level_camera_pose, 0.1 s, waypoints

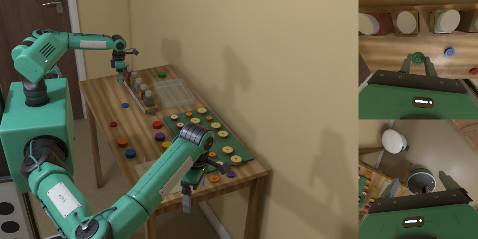R 51 869 908, 0 100 0, -37 0 -93, 110. L -306 1060 1985, -1 100 0, 21 0 -98, 35. Base. Camera 1154, 0 55 83, 100 -1 0
R513717477500600500463500407110 L423765746499600500521500402035 B500500500

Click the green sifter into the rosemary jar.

L423754755499600500521500402024
